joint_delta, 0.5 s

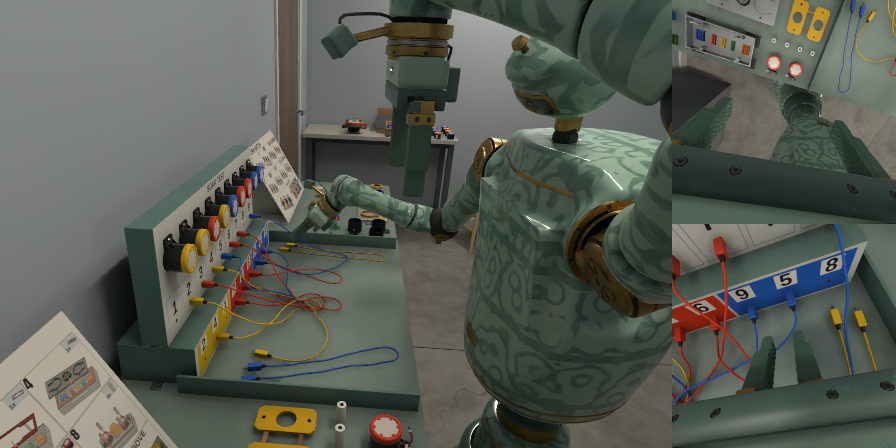R joints 12 41 8 104 56 -80 35, 532 -472 102, 70 -11 -71, -15 -99 0, 21. L joints 159 43 -112 101 -91 133 -173, 348 220 491, 0 0 -100, 0 -100 0, 110. Torso joints 360. Base. Camera 431 711 620, -1 -93 -38, -100 0 4

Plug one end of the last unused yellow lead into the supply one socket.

R415544588429552601384500 L500500500500499500499500 B500500500
